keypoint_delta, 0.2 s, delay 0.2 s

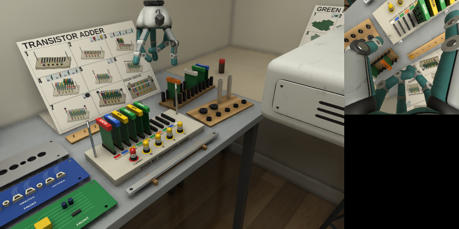R -59 242 772, -2 100 -9, -74 5 67, 60, tips 0 -74 146, 111 -36 129, 12 16 146, -12 17 146, 16 5 117. Base. Camera 441, -2 50 86, 100 4 0

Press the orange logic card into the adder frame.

R536548569492503511495497502t500500500i500500500m500500500r501499500l500500499 B500500500
